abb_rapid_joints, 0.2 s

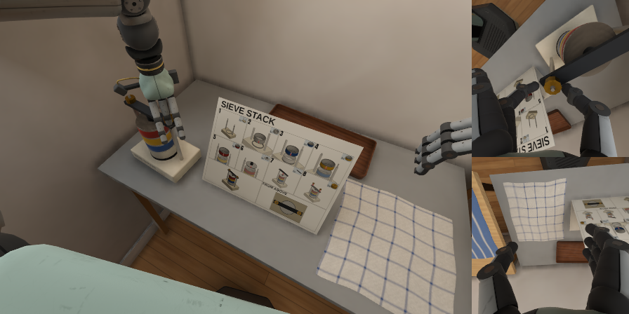R joints 157 52 -130 125 -84 39 75, 404 -298 394, 1 0 -100, 24 97 0, 112, tips 0 -65 145, 23 64 147, 0 64 147, -23 64 147. L joints 124 46 -125 99 -76 21 -8, 542 319 258, 0 -1 -100, 83 55 0, 36, tips 0 28 145, 23 -100 132, 0 -26 146, -23 -102 130. Torso joints 751. Base. Camera 127 17 689, 59 14 -80, 24 -97 0
T_ROB_R: MoveAbsJ [156.9,52.4,-130.5,125.0,-83.8,38.5,74.8], vmax, fine, tool0;
T_ROB_R: g_MoveTo 111.9;
T_ROB_R: Set_thumb [0.0,-65.2,144.8];
T_ROB_R: Set_index [23.0,63.6,147.2];
T_ROB_R: Set_middle [0.0,64.4,146.6];
T_ROB_R: Set_ring [-23.0,64.0,146.6];
T_ROB_L: MoveAbsJ [123.7,46.4,-125.4,98.9,-76.5,20.9,-8.4], vmax, fine, tool0;
T_ROB_L: g_MoveTo 36.4;
T_ROB_L: Set_thumb [0.0,27.8,144.8];
T_ROB_L: Set_index [23.0,-99.6,131.9];
T_ROB_L: Set_middle [0.0,-26.3,146.3];
T_ROB_L: Set_ring [-23.0,-102.0,129.8];
Set_torso [750.8];
Set_base [0.0,0.0,0.0];

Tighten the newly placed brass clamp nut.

T_ROB_R: g_MoveTo 112.3;
T_ROB_R: Set_thumb [0.0,-65.6,144.7];
T_ROB_R: Set_index [23.0,64.0,147.1];
T_ROB_R: Set_middle [0.0,64.3,146.6];
T_ROB_R: Set_ring [-23.0,64.1,146.5];
T_ROB_L: MoveAbsJ [122.6,46.5,-123.8,97.9,-77.7,20.8,19.3], vmax, fine, tool0;
T_ROB_L: g_MoveTo 36.3;
T_ROB_L: Set_thumb [0.0,27.0,144.7];
T_ROB_L: Set_index [23.0,-103.6,128.9];
T_ROB_L: Set_middle [0.0,-26.4,146.3];
T_ROB_L: Set_ring [-23.0,-102.8,129.0];
Set_base [0.2,0.1,0.0];
